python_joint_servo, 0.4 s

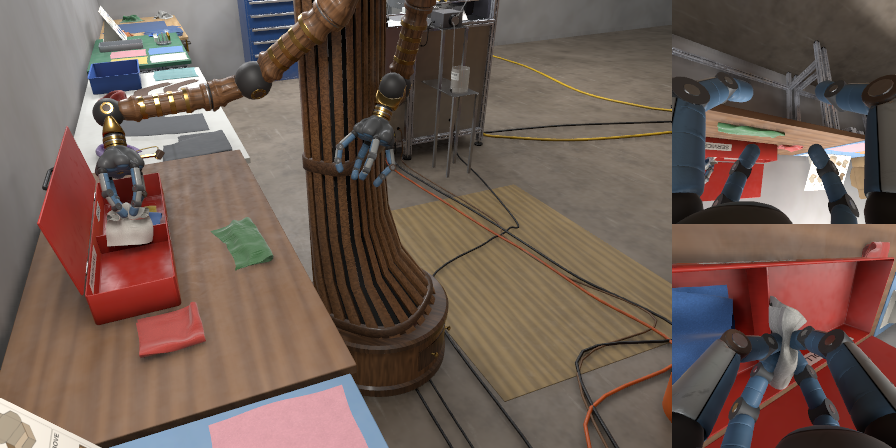R joints -5 -48 122 58 77 -87 -43, -416 -729 960, 46 -41 -79, -6 -90 43, 9, tips 0 -13 178, 17 2 180, 0 16 179, -12 -4 178. L joints -31 -20 -45 126 5 -80 -76, 55 -262 959, -13 -58 -81, 81 41 -42, 99, tips 0 60 179, 59 0 179, 0 -59 179, -60 0 179. Torso joints 530. Base. Camera 654 -1505 1599, -42 75 -51, 88 47 -3
right.servo_j([-0.091, -0.838, 2.135, 1.010, 1.339, -1.523, -0.751])
right.gripper.move(0.009)
right.move_thumb(0.000, -0.013, 0.178)
right.move_index(0.017, 0.002, 0.180)
right.move_middle(0.000, 0.016, 0.179)
right.move_ring(-0.012, -0.004, 0.178)
left.servo_j([-0.549, -0.342, -0.781, 2.196, 0.081, -1.397, -1.331])
left.gripper.move(0.099)
left.move_thumb(0.000, 0.060, 0.179)
left.move_index(0.059, 0.000, 0.179)
left.move_middle(0.000, -0.059, 0.179)
left.move_ring(-0.060, 0.000, 0.179)
torso.move(0.530)
base.move(0.000, 0.000, 0.000)

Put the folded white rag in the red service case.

right.servo_j([-0.078, -0.868, 2.128, 0.940, 1.339, -1.528, -0.815])
right.gripper.move(0.000)
right.move_thumb(0.000, -0.001, 0.171)
right.move_index(-0.005, 0.000, 0.167)
right.move_middle(0.000, -0.005, 0.167)
right.move_ring(0.005, 0.000, 0.168)
left.gripper.move(0.100)
left.move_index(0.060, 0.000, 0.179)
left.move_middle(0.000, -0.060, 0.179)
